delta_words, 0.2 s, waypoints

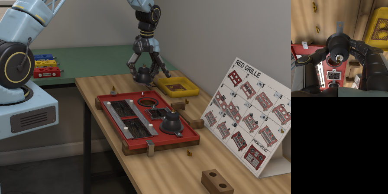R 36 643 1688, 1 100 0, 93 -1 37, 60, tips 0 -43 175, 30 33 177, 0 40 178, -30 106 172. Camera 728, 3 41 91, 100 -6 0

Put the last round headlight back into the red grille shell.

R right 10 up 1 near 47 tipaway 0 close 14t500527493i500479494m500478495r500503498
